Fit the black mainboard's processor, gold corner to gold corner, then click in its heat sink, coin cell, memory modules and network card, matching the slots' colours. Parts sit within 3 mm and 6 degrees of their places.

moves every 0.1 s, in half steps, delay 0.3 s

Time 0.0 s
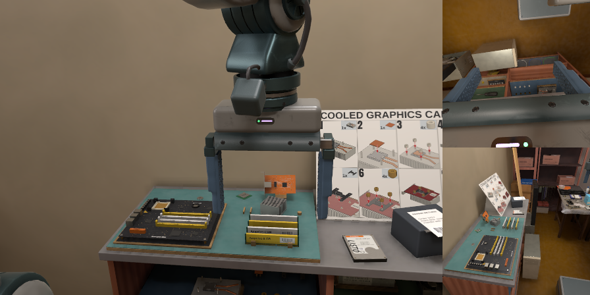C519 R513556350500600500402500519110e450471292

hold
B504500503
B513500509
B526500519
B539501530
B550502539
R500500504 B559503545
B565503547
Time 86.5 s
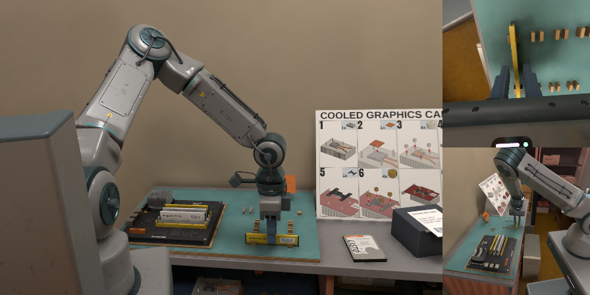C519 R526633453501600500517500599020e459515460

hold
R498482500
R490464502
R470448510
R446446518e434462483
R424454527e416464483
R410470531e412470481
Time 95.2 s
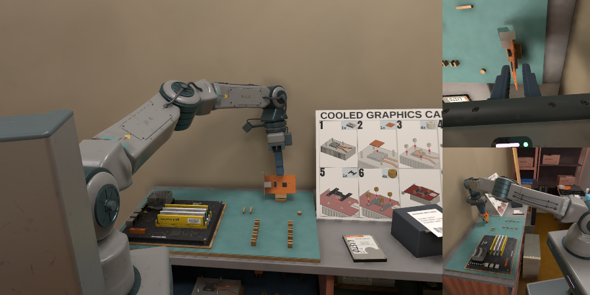C519 R539619518506598483517515597018e472547469

R498500494
R496498490
R496498492
R498500494
hold
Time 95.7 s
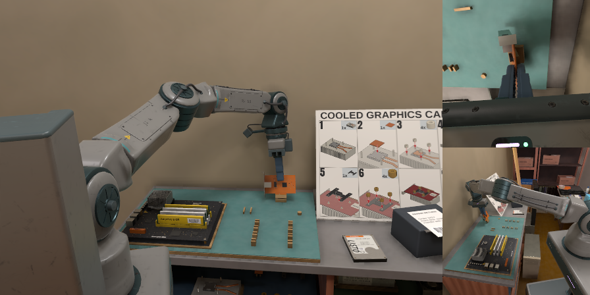C519 R539622516505598483518516597002e471547469

R498500498502500500500
hold
hold
R496480500
R490462498
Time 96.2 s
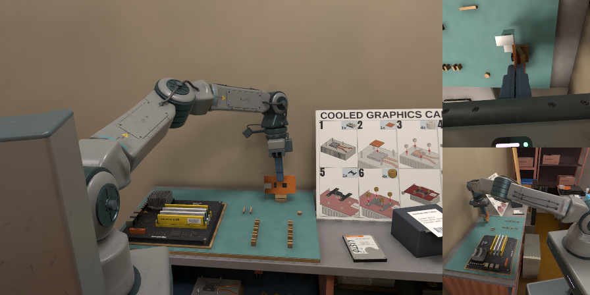C519 R539621514505598483517515597000e468545469

R464450484502502500500
R434458469e412436501
R408468459504500500500e386428497
R400480455504500500500e384434489
R398490451504500500500e390436481
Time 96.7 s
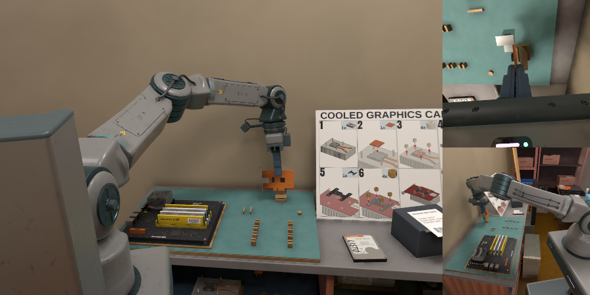C519 R536616514505599484518515597000e465540469

R396494451504500500500e396440473
R394494453504500500500e400444467
R396494453504500502500e406450461
R396492453504500502500
R396494451
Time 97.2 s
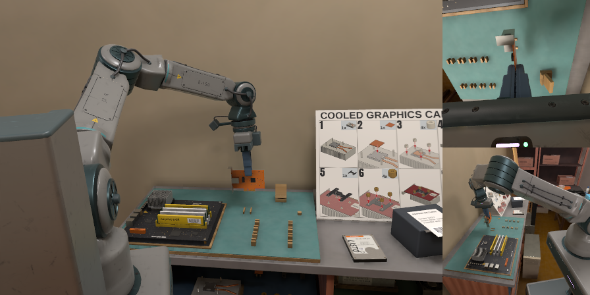C519 R512610503506599488518511598000e437523466

R396494451504500500500
R398494453e418460439
R398494453504500500500e421464435
R396494453504498500500e425466429
R396494451
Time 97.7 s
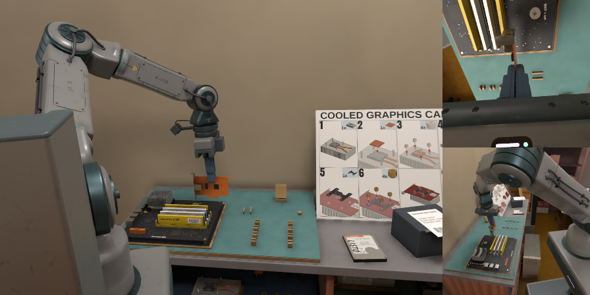C519 R489608492506599491518507598000e415510454

R398494451502500500500
R398500453504500500500
R398508453504500500500e441482420
R408524457504500500500e446496438
R422540465
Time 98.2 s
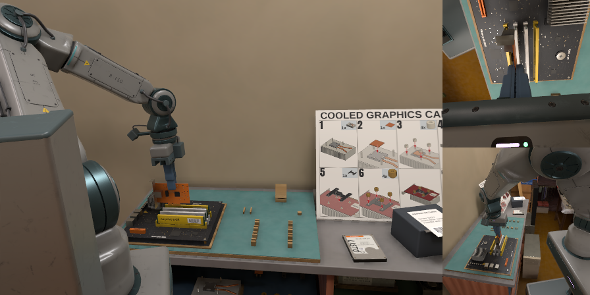C519 R463606480507600495517503598000e396501435

R450546480
R476540490
R494524498
hold
hold
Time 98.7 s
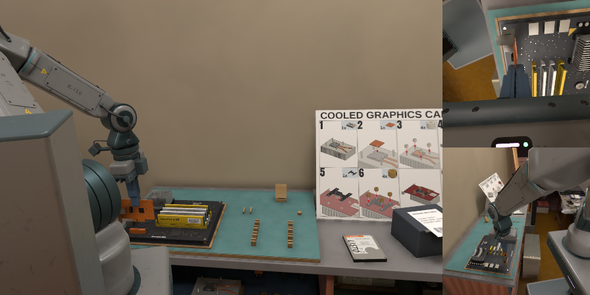C519 R440612470508600499518500598000e384499422

hold
hold
R502502502
R502506502
hold
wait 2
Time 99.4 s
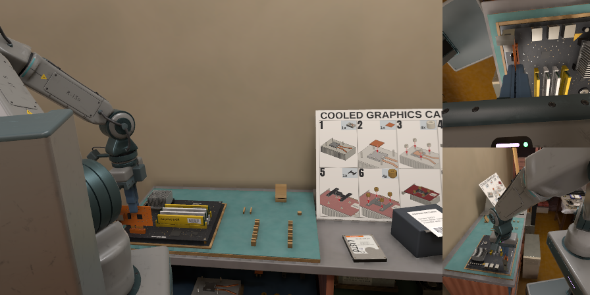C519 R439616469507600499518500598000e384501423

hold
R498502500
R498506498
R500510498
R500510500
R500512500
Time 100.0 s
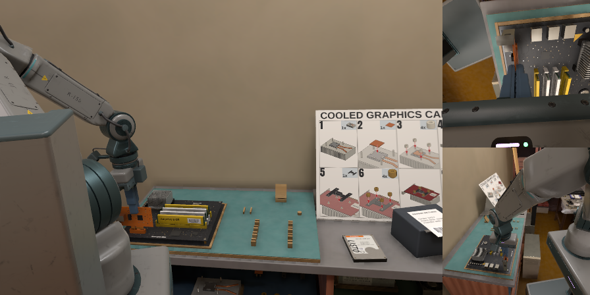C519 R439617469507600499518500598000e384501424

R500512500
R500514500500498500500
R500518500
R500522500
R500526500
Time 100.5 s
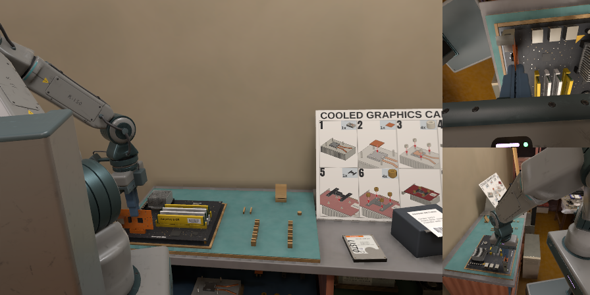C519 R439619469507600499518500598000e385502425

R500528500
hold
hold
R500512500
R500500500
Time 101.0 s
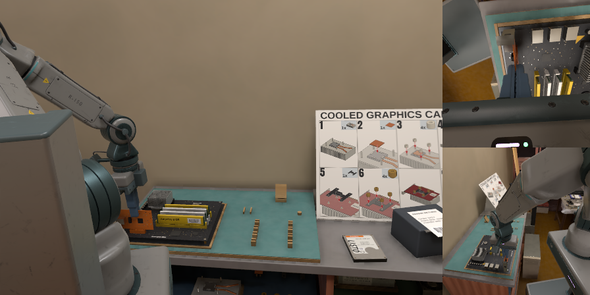C519 R439619469507600499517499599000e385502426

R500498500
hold
R500496500
hold
hold
R500498500500500500518
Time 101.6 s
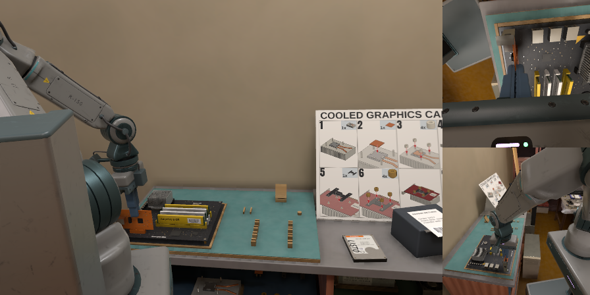C519 R439619469507600499517500599000e385501425

R500500500
hold
hold
hold
hold
R502482498
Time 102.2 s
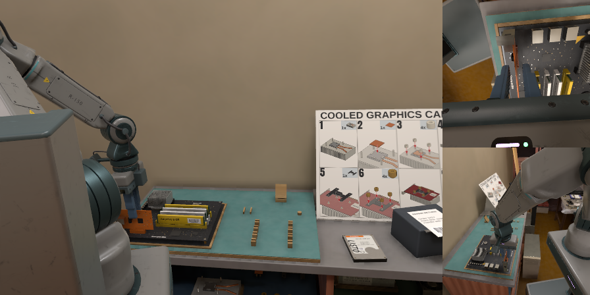C519 R439619469507600499517500599019e385501425

R502462498e496486472
R500436496e496476454
R500418494e498468444
R502408488
R504412482498500500540
R502432484498502500540
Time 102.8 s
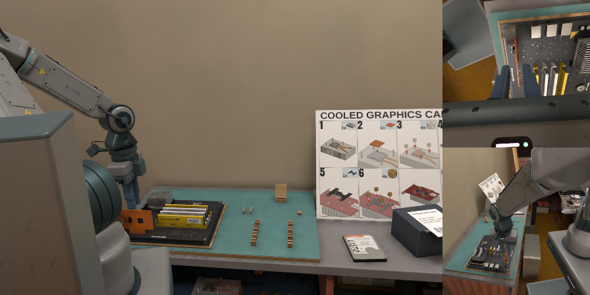C519 R439610469507600499517500599019e385499420

R500452488500502500530
R500476494500500500500
hold
hold
hold
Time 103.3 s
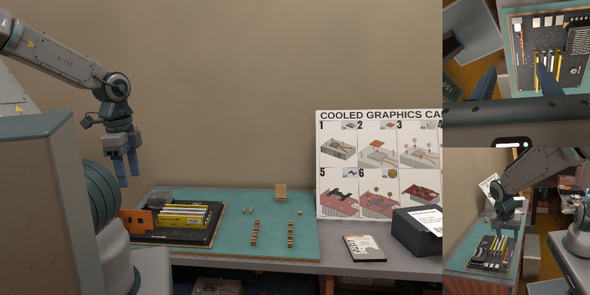C519 R439592466507600500518499598060e386491407

hold
hold
hold
hold
hold
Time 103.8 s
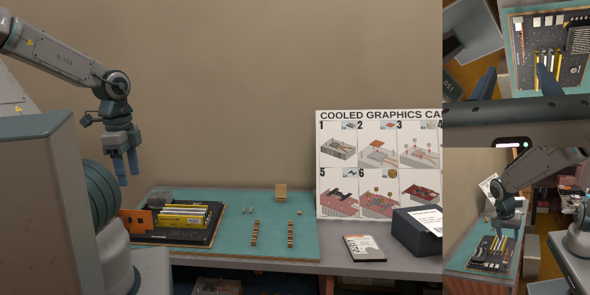C519 R439591466507600499517500598060e386490406

hold
hold
hold
hold
hold
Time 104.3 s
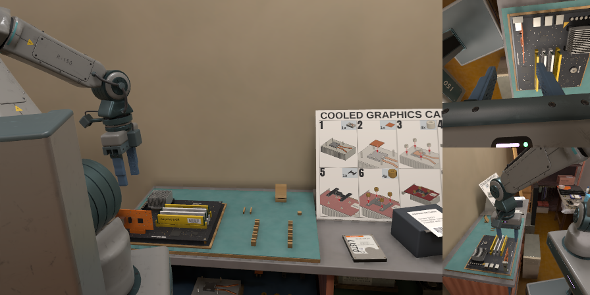C519 R439591466507600499517500598060e386490406

done
